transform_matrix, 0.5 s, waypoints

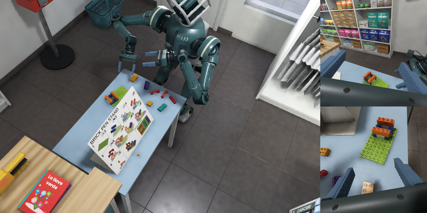R 453 -145 114, 63 35 -70, 49 -87 0, 82. L 446 32 363, 63 -75 -20, -77 -56 -31, 110. Base. Camera 1188 724 1447, -43 -33 -84, -66 75 5
right matrix: 0.611 0.486 0.625 0.453 0.341 -0.874 0.347 -0.145 0.715 0.001 -0.699 0.114; gripper: 0.082
left matrix: -0.120 -0.769 0.628 0.446 -0.349 -0.560 -0.752 0.032 0.930 -0.309 -0.201 0.363; gripper: 0.110
base: 0.000 0.000 0.000

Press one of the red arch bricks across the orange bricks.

right matrix: 0.374 0.845 0.382 0.392 0.589 -0.535 0.607 0.040 0.717 -0.002 -0.697 0.069; gripper: 0.090
left matrix: -0.121 -0.769 0.628 0.446 -0.348 -0.559 -0.752 0.032 0.930 -0.310 -0.200 0.363
